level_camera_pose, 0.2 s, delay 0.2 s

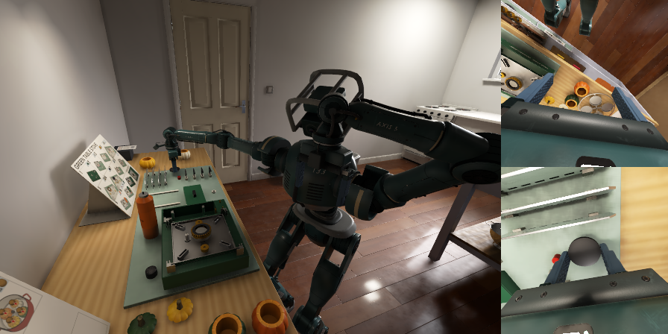R -430 563 1190, 0 100 0, -37 0 93, 57. L 181 291 498, 0 100 0, 67 0 -74, 110. Base. Camera 618, 1 42 91, 100 -2 0
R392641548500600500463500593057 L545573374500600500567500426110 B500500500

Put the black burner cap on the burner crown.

R401635529500600500449500586047
